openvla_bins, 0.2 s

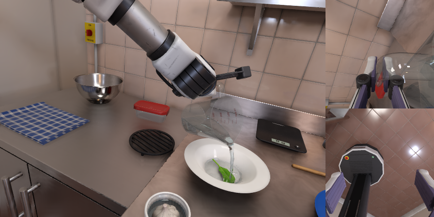R 71 171 -32, -11 91 39, 32 41 -86, 96. L 135 -66 582, 36 -3 93, 12 99 -2, 8. Camera 377, 11 -91 -39

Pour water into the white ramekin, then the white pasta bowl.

128 128 128 128 128 128 255 128 128 127 130 128 129 1
